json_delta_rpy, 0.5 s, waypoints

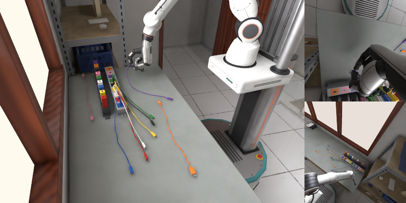R 601 -283 71, 75 -31 -58, -41 47 -78, 1, tips 25 49 155, 26 80 158, 9 64 89, -14 61 80, -31 60 72. Base. Camera 825 821 651, -25 -76 -61, -95 31 0

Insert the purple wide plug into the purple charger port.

{"arm": {"position": {"x": -0.4, "y": 8.8, "z": 7.8}, "rotation": {"roll": -0.7, "pitch": -9.1, "yaw": 1.9}, "grip": 0.00, "thumb": {"thumb_x": 1.8, "thumb_y": 14.9, "thumb_z": -7.9}, "index": {"index_x": 2.4, "index_y": -14.0, "index_z": -8.1}, "middle": {"middle_x": 0.0, "middle_y": 0.0, "middle_z": -0.1}, "ring": {"ring_x": -0.2, "ring_y": 0.2, "ring_z": -0.5}, "little": {"little_x": 0.5, "little_y": 0.1, "little_z": 0.2}}}
